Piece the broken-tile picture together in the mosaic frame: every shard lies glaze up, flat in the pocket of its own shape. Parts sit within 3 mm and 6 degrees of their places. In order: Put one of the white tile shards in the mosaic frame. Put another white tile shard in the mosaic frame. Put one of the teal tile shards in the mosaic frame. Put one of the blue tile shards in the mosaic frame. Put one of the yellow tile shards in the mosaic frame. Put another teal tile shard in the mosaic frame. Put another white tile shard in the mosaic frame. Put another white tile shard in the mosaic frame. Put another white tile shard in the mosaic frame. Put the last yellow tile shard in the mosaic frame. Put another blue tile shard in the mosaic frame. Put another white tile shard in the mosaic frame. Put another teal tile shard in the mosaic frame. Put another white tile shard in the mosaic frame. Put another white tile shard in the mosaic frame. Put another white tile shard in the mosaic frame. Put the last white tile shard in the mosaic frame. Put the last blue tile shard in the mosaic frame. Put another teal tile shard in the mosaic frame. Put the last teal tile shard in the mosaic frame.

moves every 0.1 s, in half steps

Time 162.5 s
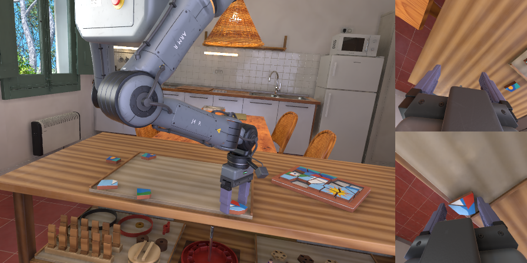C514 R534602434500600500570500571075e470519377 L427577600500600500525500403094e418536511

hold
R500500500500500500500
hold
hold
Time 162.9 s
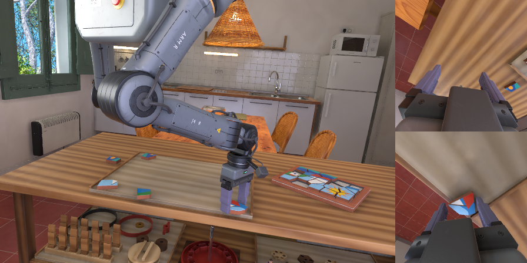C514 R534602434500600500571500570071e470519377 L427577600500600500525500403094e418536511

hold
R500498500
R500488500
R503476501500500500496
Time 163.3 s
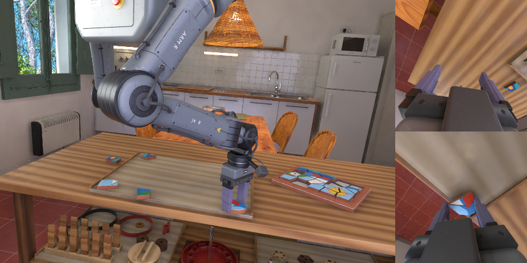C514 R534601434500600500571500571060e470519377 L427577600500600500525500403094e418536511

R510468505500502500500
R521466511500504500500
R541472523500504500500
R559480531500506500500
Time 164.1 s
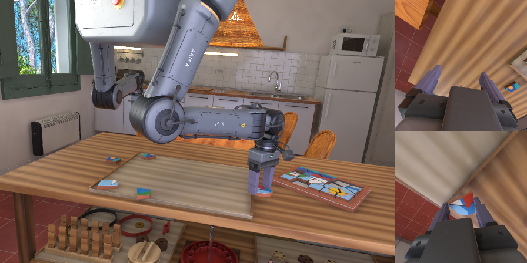C514 R557592447500600500577500564060e483532396 L427577600500600500525500403094e418536511

R592498546500506500500
R590500547500506500500
R591500549499508498500
R590498547499508498500
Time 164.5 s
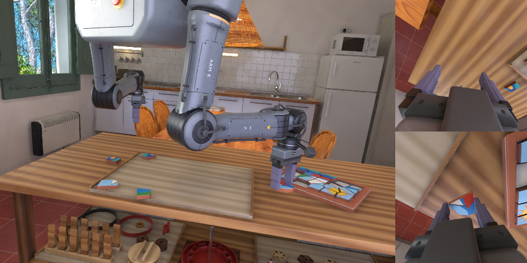C514 R577592458500600500580500560060e502537408 L427577600500600500525500403094e418536511

R592498546500508500500
R591500549500508500500
R591498549502506499500
R590498547501506497500
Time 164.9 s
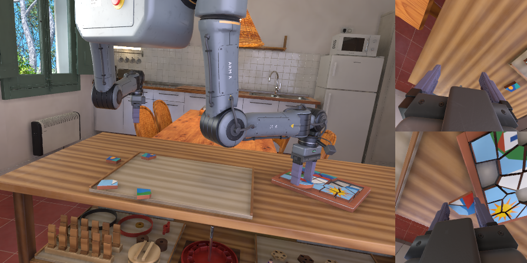C514 R595592467499600500583501556060e521537421 L427577600500600500525500403094e418536511

R590500547499508498500
R590502547500508500500
R591502549502508499500
R589504548501508497500
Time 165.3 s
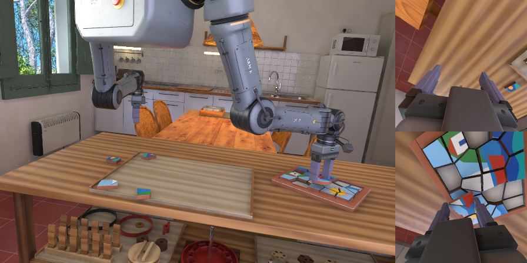C514 R618593479499600500586501550060e541530432 L427577600500600500525500403094e418536511

R580508542499506498500
R569508536500506500500
R550508526500506500500
R532508518
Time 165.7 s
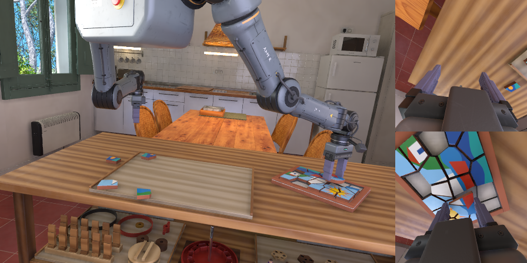C514 R633594487499600500589501546060e558516442 L427577600500600500525500403094e418536511

R514506508502502499500
hold
hold
hold
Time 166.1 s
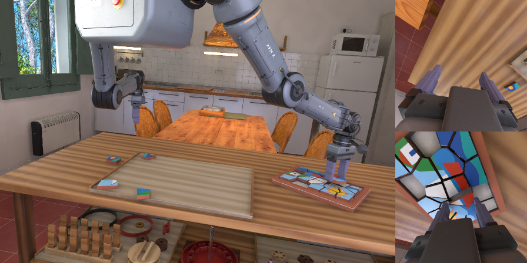C514 R635595488500600501589500545060e561514443 L426577600500600500525500403094e418536511

R499508503
R499518503
R500520500
R500514500
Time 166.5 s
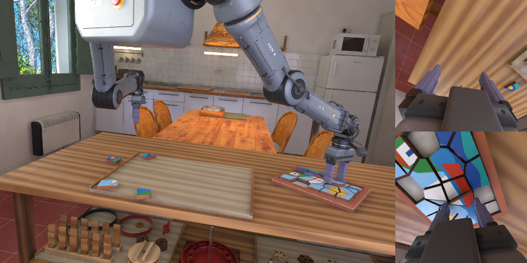C514 R635598489500600500589500545060e562512444 L427577600500600500525500403094e418536511

R500510500499500498500
R500508500497500499510
R500504500500500500506
hold
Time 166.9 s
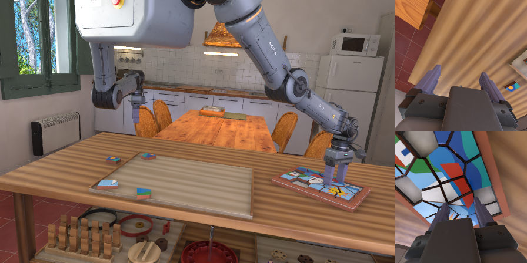C514 R635600489500600500589500545060e563511445 L427577600500600500525500403094e418536511

hold
hold
hold
R500498500
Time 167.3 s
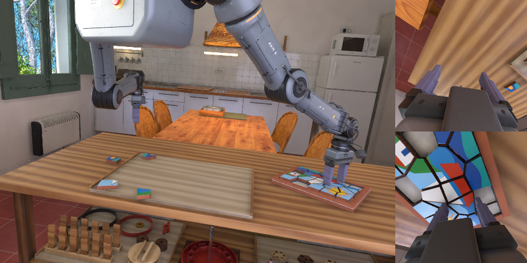C514 R635600489500600500589500545066e563511445 L427577600500600500525500403094e418536511

R500490500
R497482499500500500493
R489476498500496500500
R475476497498492501500
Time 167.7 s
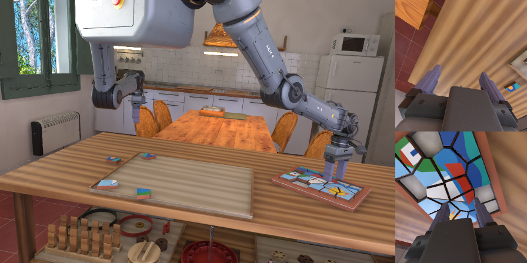C514 R633595488500600500588500547059e560515443 L427577600500600500525500403094e418536511

R453480494500486500500
R431486494500482500500
R410492487500482500500
R399496487501480502500
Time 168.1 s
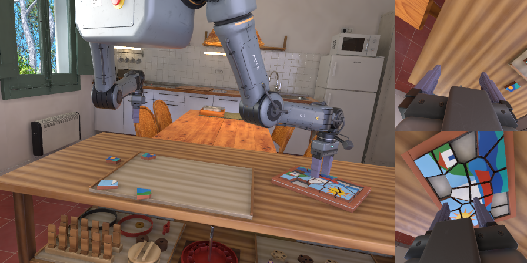C514 R617592486501600500581499558059e545527436 L427577600500600500525500403094e418536511

R392500485499480503500
R392500485498480501500
R393500487500480500500
R394502486501482502500
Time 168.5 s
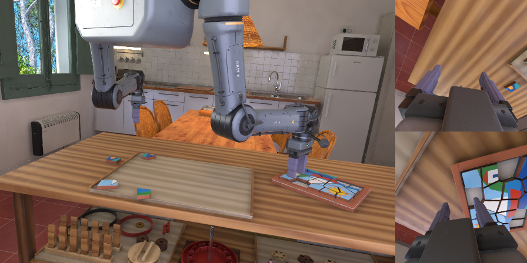C514 R593592483501600500572500570059e526535426 L427577600500600500525500403094e418536511

R393502487501482502500
R394502486500480500500e430510445
R394502485500480500500e437506440
R394500485498482501500e444502442
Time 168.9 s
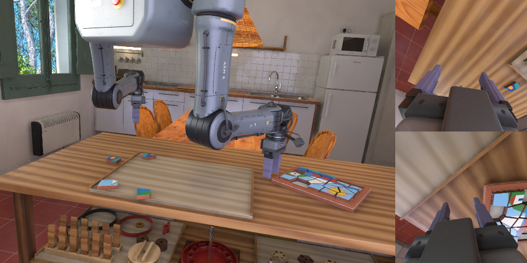C514 R569592480501600500561500579059e510538414 L426577600500600500525500403094e418536511

R394500486499482503500e450496442
R394500486501480502500e458492439
R394502486500480500500e464490439
R394502486500480500500e477488438
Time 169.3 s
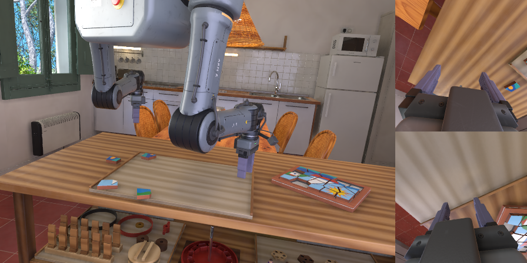C514 R546592476501600500548500588059e501536400 L426577600500600500525500403094e418536511

R396500486501482502500e489486438
R396500486501482502500e501486440
R394500486500480500500e514486448
R394500486500480500500e528488455
